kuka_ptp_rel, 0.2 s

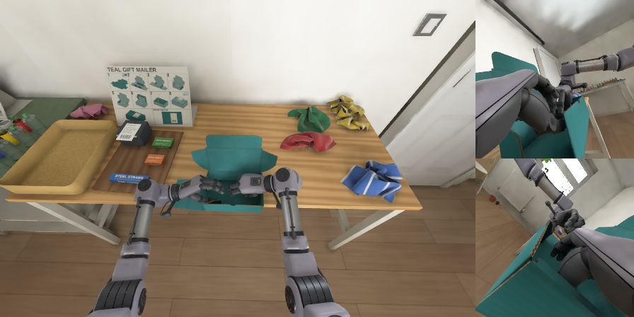R joints 32 -9 74 53 -88 -82, 588 -5 844, 18 41 -89, -2 91 42, 40, tips 16 22 120, 23 76 125, 5 77 126, -11 40 66, -27 37 60. L joints 30 9 65 102 -86 -69, 558 79 893, -5 -86 -51, -28 50 -82, 45, tips 14 -17 124, 23 -77 125, 5 -77 125, -11 -41 66, -27 -37 59. Torso joints 582. Base. Head 0 52. Camera 236 0 1529, 62 0 -79, 0 -100 0

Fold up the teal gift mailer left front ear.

R: PTP_REL {A1 0.05, A2 -0.03, A3 -0.08, A4 -0.01, A5 0.04, A6 -0.02}
R: GRIP(56.1)
R: SET_thumb({thumb_x -0.5, thumb_y 1.2, thumb_z -0.1})
L: PTP_REL {A1 3.97, A2 1.38, A3 -6.80, A4 1.03, A5 -1.87, A6 -2.55}
L: GRIP(44.7)
L: SET_thumb({thumb_x 0.0, thumb_y -1.0, thumb_z 0.1})
